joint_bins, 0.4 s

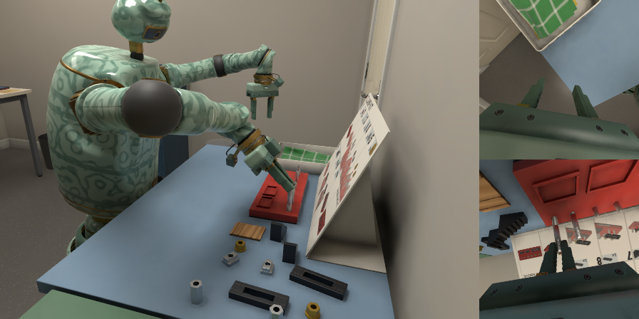R joints 126 54 -118 130 -161 91 -107, 567 -258 92, 68 -17 -71, 25 97 1, 11. L joints 116 50 -86 107 142 -122 36, 514 236 144, 0 -1 -100, -90 -44 0, 55. Torso joints 184. Base. Camera 467 -986 430, -2 93 -36, 100 3 2

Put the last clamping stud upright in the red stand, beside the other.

126 128 127 128 125 127 130 0 128 128 128 128 128 128 128 128 128 128 128 128
